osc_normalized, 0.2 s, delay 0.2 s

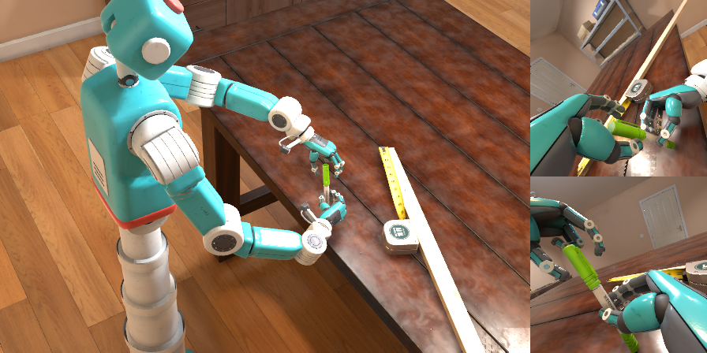R 404 -168 62, 38 91 -15, 91 -35 22, 8, tips 10 17 83, 13 36 82, 3 34 83, -8 33 81, -18 31 73. L 402 -154 121, 2 -33 -94, -64 72 -27, 34, tips 10 -9 82, 15 -53 83, 5 -52 83, -6 -27 43, -14 -26 39. Camera -323 -1016 1199, 39 60 -70, 85 -53 2

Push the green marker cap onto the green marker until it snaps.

[0.000, 0.000, 0.000, 0.000, 0.000, 0.000, 1.00, 0.000, 0.000, 0.000, 0.000, 0.000, 0.000, 0.000, 0.000, 0.000, 0.000, 0.000, 0.000, 0.000, 0.000, 0.000, 0.007, -0.018, -0.078, -0.045, -0.071, 0.007, -0.08, 0.000, 0.000, 0.000, 0.000, 0.000, 0.000, 0.000, 0.000, 0.000, 0.000, 0.007, 0.010, 0.000, 0.000, 0.000]
